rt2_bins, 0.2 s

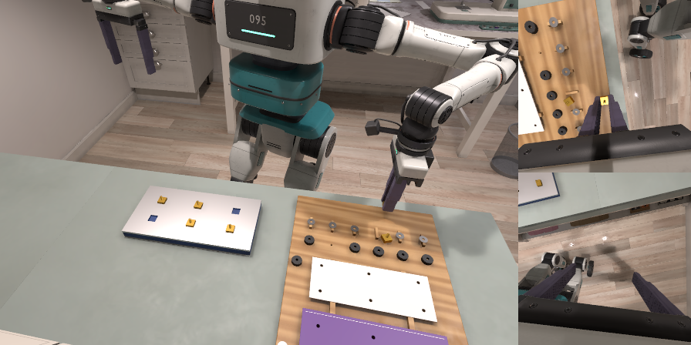R 299 -329 230, 0 0 -100, 0 -100 0, 128. L 276 439 43, 0 0 -100, -95 -31 0, 17. Base. Camera 857 422 587, -64 -38 -67, -51 86 0

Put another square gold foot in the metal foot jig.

0 128 128 128 128 128 128 0 138 111 149 128 128 128 255 128 128 128
